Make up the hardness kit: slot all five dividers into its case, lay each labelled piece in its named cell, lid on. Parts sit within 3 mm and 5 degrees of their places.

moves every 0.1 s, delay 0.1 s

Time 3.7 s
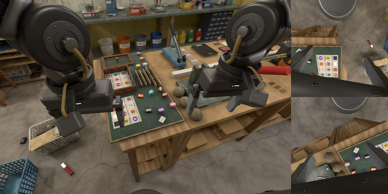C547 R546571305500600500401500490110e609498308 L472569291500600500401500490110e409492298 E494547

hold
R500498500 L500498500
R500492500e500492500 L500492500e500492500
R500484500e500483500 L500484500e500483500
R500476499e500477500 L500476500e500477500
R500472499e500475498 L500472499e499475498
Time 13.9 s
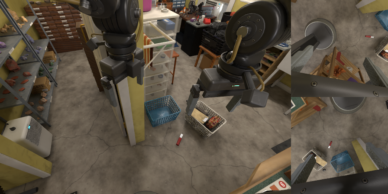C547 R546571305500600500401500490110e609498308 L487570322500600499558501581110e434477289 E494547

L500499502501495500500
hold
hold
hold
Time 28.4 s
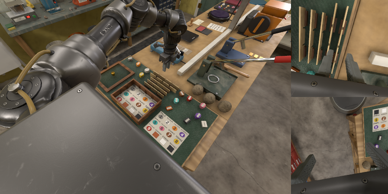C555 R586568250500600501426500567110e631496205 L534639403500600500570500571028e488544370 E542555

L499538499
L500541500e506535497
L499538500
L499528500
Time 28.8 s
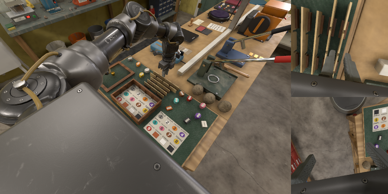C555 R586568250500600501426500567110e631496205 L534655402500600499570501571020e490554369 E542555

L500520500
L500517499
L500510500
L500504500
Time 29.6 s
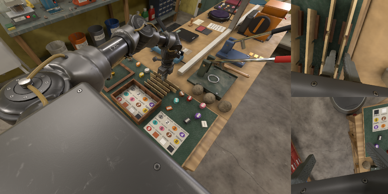C555 R586568250500600500426500567110e631496205 L534664403500600500570500572010e493563367 E542555

hold
hold
hold
L500490500
L499477500
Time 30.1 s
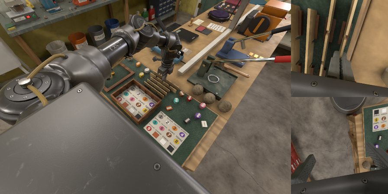C555 R586568250500600500426500567110e631496205 L533663403500600500570500572003e493563367 E542555

L498460498
L494452493
L479460481
L463475468500500501500e446473515
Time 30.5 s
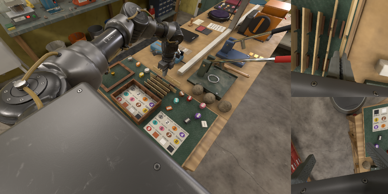C555 R586568250500600500426500567110e631496205 L533650402500600500570500572003e487553370 E542555

L452490460e440482512
L449496457500500501500
L449501456
L450501456500500501500
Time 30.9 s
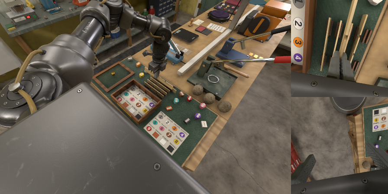C555 R587569250500600500426500567110e631496206 L516643387499600501570499572003e464545375 E542555

L450502456
L454503458500500501500e459500497
L463510467
L477515480
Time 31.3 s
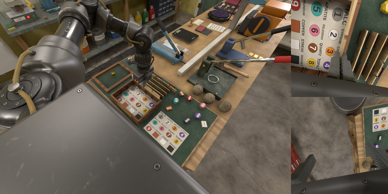C555 R586569250500600500426500567110e631496206 L496644370499600502570499571003e444546375 E542555

L489513491
hold
hold
hold
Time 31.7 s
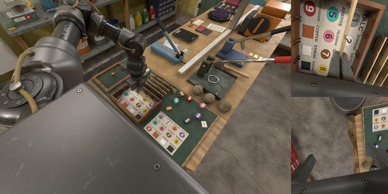C555 R586569250500600500426500567110e631496206 L490648364498600502570500571003e440548374 E542555

L500499499
L499501500
L498504501
L498506502
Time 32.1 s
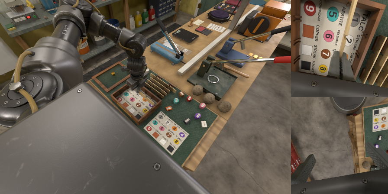C555 R587569250500600501426500567110e631496206 L490648365498600502570500571003e440548374 E542555

L499506501
L500505500
L501503499
L501503498
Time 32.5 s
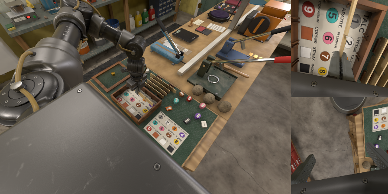C555 R586569250500600500426500567110e631496206 L489651365498600502570500572003e440550374 E542555

L501505499499500499500
L500508500
L499509500498500499500
L499510500499500499500
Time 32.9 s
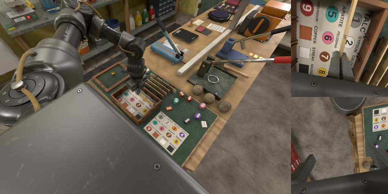C555 R586569250500600501426500567110e631496206 L490653365499600501570500572003e440551374 E542555

L500512500
L500515500
L500515500
L500513500
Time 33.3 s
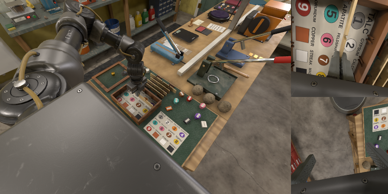C555 R586569250500600501426500567110e631496206 L489658365500600500570500571003e440554374 E542555

L500509500
L500505500
hold
hold
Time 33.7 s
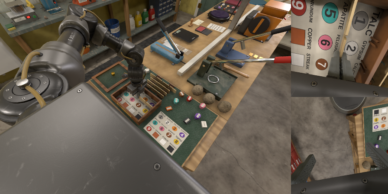C555 R586569250500600501426500567110e631496206 L489662365500600500570500571003e441557374 E542555

hold
L500500500500500500517
hold
hold
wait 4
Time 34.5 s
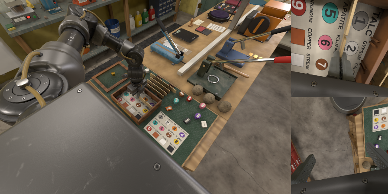C555 R586569250500600501426500567110e631496206 L489662365500600500570500572007e441557374 E542555

hold
L500498500
L500486500
L501471501
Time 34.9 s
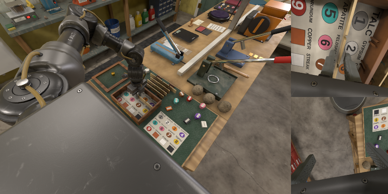C555 R586569250500600500426500567110e631496206 L489662365500600500570500572020e441557374 E542555

Re500501500 L507458505e498473501
L516453512500500500503
L531466525
L544485536500500500505
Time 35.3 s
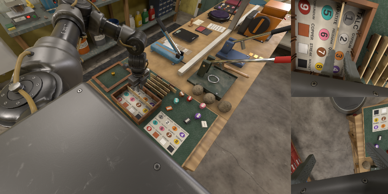C555 R587569250500600501426500567110e632496206 L494645369500600500570499572021e440547374 E542555

L550498542
L551501542e554497501
L551501542500500500500e558498498
L547499539500500500503
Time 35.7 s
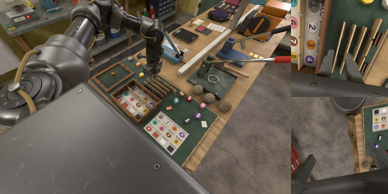C555 R586569250500600500426500567110e631496205 L513643385500600499570500572025e458545375 E542555

L538499531
L529500523
L515501513
hold
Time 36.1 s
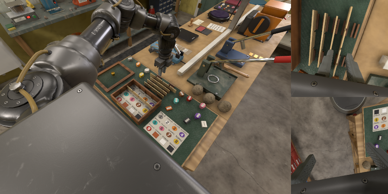C555 R586569250500600501426500567110e631496206 L528643397500600499570501572028e477546373 E542555

hold
hold
hold
L500511500501500500497
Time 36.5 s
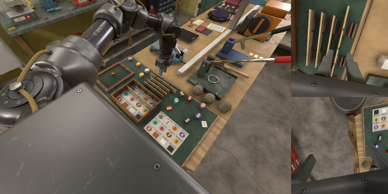C555 R587569250500600501426500567110e631496206 L529643397500600499570500572028e479547373 E542555

L500523500500500500492
L499533499
L499534500500500500500
L499530499
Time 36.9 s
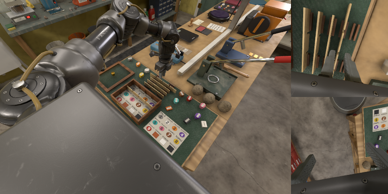C555 R586569250500600501426500567110e631496206 L528652397500600499570501572020e480552372 E542555

L499524499
L500518500
L500516500
L500509500
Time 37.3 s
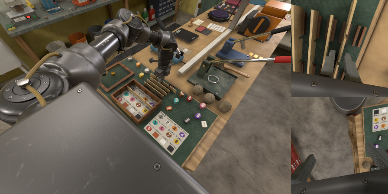C555 R586569250500600501426500567110e631496206 L528662397500600500570500572020e483559371 E542555

hold
hold
L500499500500500500480
hold
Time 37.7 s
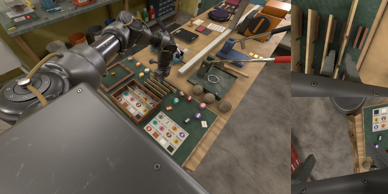C555 R586569250500600500426500567110e631496206 L528664397500600500570500572020e483561371 E542555

hold
hold
hold
hold
L500491500
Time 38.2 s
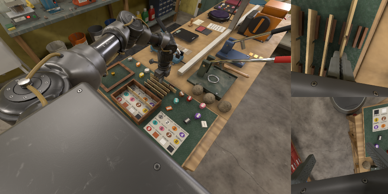C555 R586569250500600501426500567110e631496206 L528664397500600500570500572003e483561371 E542555

L500479500
L499464499
L496455496e486467507
Re500501500 L483460484e471468508
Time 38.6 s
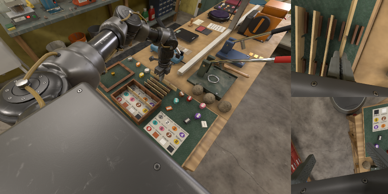C555 R586569250500600500426500567110e631496206 L528656397500600500570500572003e481556372 E542555

L468472472500500501500e457477508
L458486464e449487507
L454495461e449495504
L452500459500500501500e451497502
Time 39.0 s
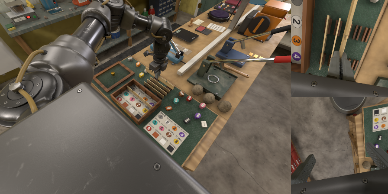C555 R586569250500600501426500567110e631496206 L517643388500600501570500572003e465545375 E542555

L453501459e456499499
L454501459500500501500
L455501459500500501500
L455501460
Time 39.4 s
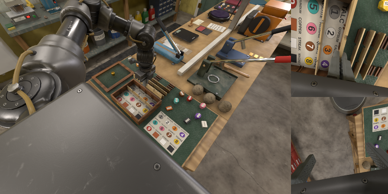C555 R586568250500600500426500567110e631496206 L498643371499600502570500572003e446545375 E542555

L457504462500500501500
L467510472
L480514483e490507499
L491511492
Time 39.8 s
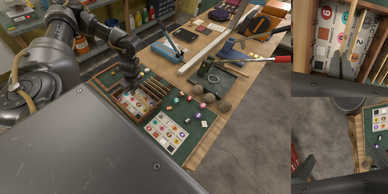C555 R587568250500600501426500567110e632496206 L482645356498600503570499571003e433548372 E542555

hold
hold
hold
hold
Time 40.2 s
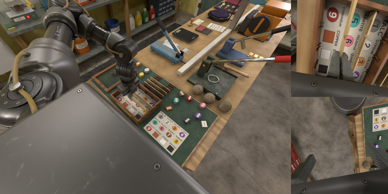C555 R586568250500600500426500567110e631496206 L479648354498600502570500572003e431549372 E542555

L499502501
L498505502
L498507501
L500506500
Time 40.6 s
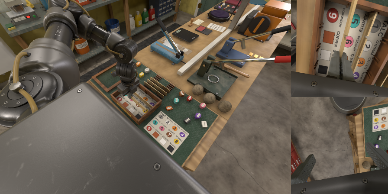C555 R586568250500600501426500567110e631496206 L479648355498600502570500571003e431549372 E542555

L501504499
L501503498
L501504499
L500506500499500499500
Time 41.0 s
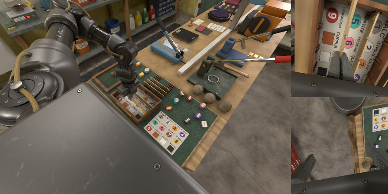C555 R586568250500600501426500567110e631496206 L479651355498600502570500572003e432550372 E542555

L500508500498500498500
L499510500
L499512500499500499500
L500514500
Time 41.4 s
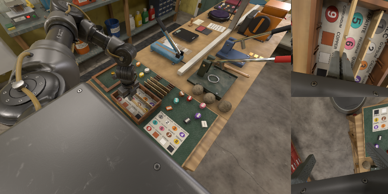C555 R586568250500600501426500567110e631496206 L479654355499600500570500571003e431552372 E542555

L500515500
L500514500
L500511500
L500507500
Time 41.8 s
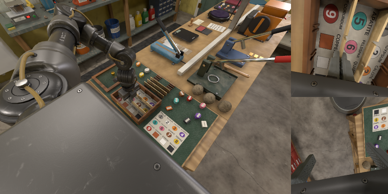C555 R586568250500600501426500567110e631496206 L479660355500600500570500572003e431556372 E542555

L500503500
L500501500
hold
hold
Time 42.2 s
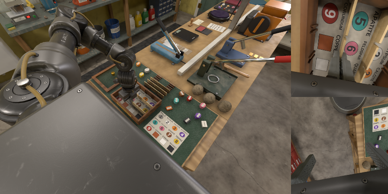C555 R587568250500600501426500567110e631496206 L479661355500600500570500571003e432557372 E542555

L500501500500500500517
hold
hold
hold
hold
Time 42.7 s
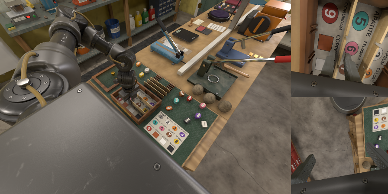C555 R586568250500600501426500567110e631496206 L479662355500600500570500571020e432557372 E542555

hold
L500492500
L500478500
L502464502500509500500
L506456504500527500500e498472501
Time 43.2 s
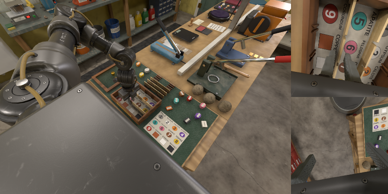C555 R586568250500600500426500567110e631496206 L479658355500600500570500572020e431555371 E542555

L514461510500542500503
L522476516500549501500
L527490521500552501500
L529497522500553500500e528493505
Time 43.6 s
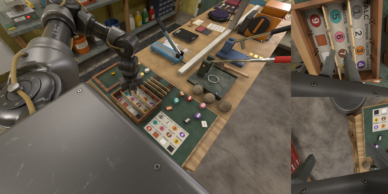C555 R587568250500600501426500567110e632496206 L484644359500600500596500529020e433546373 E542555

L528499521500554500500
L526500520500554500500
L526499519500554500500
L525500518500553499500e526494502
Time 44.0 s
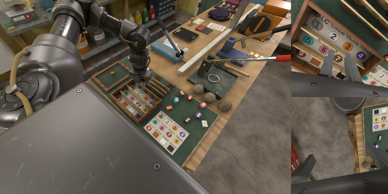C555 R586567250500600501426500567110e631495205 L496641367499600500589500455023e443543374 E542555

L525500519500553499500
L525500520501553500500
L526500520501553500503
L528500520500553500500
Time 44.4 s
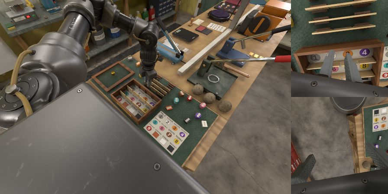C555 R586568250500600500426500567110e631496205 L506642375500600500534500406023e454541375 E542555

L529500522500553500504
L530499523500553500500e530501498
L530499522500547499505e529501497
L526500519500537499500e528499496
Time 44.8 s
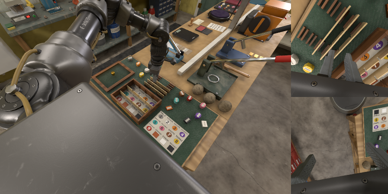C555 R586568250500600501426500567110e631496206 L518642384499600500461500408023e467541375 E542555

L518501514501524500500
L508499507501511500500
hold
hold
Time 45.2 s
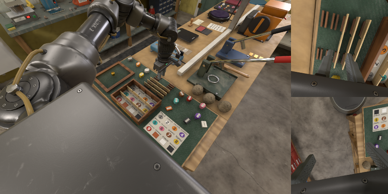C555 R586569250500600500426500567110e631496206 L526643390500600500430500429028e476541373 E542555

hold
L499511499500500500497
L499523499500500500492
L499533499
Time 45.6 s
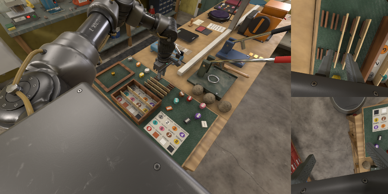C555 R587569250500600501426500567110e632496206 L526644390500600500430500429028e476542373 E542555

L499536500
L498531500e502528500
L499524499
L499518499
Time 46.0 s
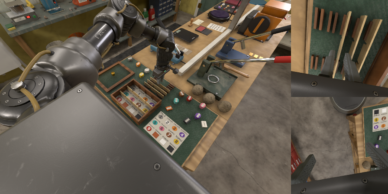C555 R586569250500600501426500567110e631496206 L525657390500600500430500429020e478551373 E542555

L501515499
L500510500
L500504500
hold
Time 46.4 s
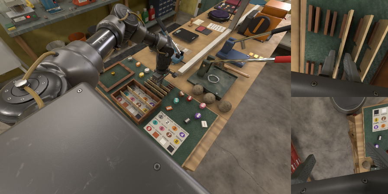C555 R586568250500600501426500567110e631496206 L525664390500600500430500429020e479557372 E542555

L500499500500499500480
hold
L500499500500500500500
hold
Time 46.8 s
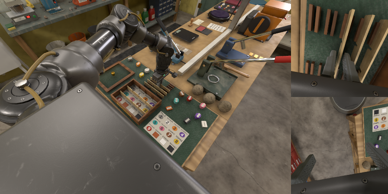C555 R587568250500600501426500567110e631496206 L525664390500600500431500428009e479557372 E542555

hold
hold
hold
hold
L500490499
